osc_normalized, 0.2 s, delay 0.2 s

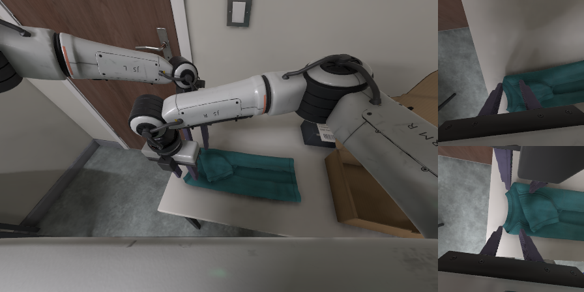R 344 104 50, 2 -8 -100, -19 -98 7, 47. L 462 76 51, -12 -5 -99, -17 -98 7, 47. Base. Head 0 54. Camera 143 0 491, 58 0 -81, 0 -100 0

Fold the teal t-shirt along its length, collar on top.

[-0.001, -0.005, -0.084, 0.001, -0.001, -0.005, 0.22, -0.001, -0.003, -0.081, 0.000, 0.000, 0.000, 0.27, 0.000, 0.000, 0.000, 0.000, 0.000]
